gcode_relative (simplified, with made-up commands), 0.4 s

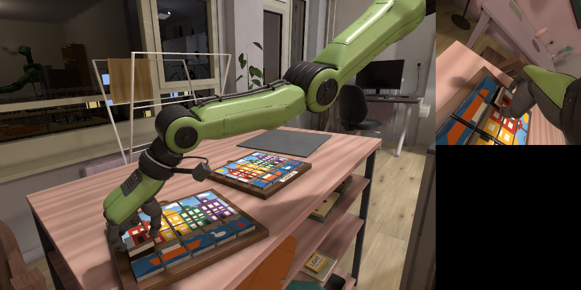R 685 -383 48, -12 -25 -96, 99 -12 -9, 25, tips 15 19 124, 15 74 125, 7 45 63, -10 43 56. Base. Camera 797 17 335, -59 -76 -29, -78 62 -5

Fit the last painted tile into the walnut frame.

G91 G1 X0.0 Y-0.5 Z-6.9 A0.0 B0.0 C0.0 S9.8
